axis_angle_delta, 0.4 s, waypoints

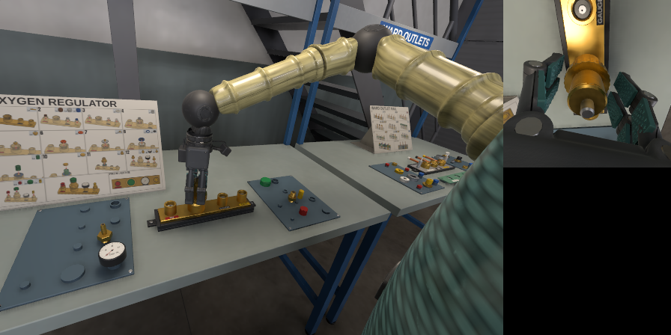R 671 2 967, 0 1 -100, -85 53 1, 69. Camera 181 255 1334, 66 -60 -45, -61 -78 14

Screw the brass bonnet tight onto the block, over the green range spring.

position: 0.0 0.0 0.0; rotation: 0.15 0.11 -0.98 0.1; gripper: 4.5
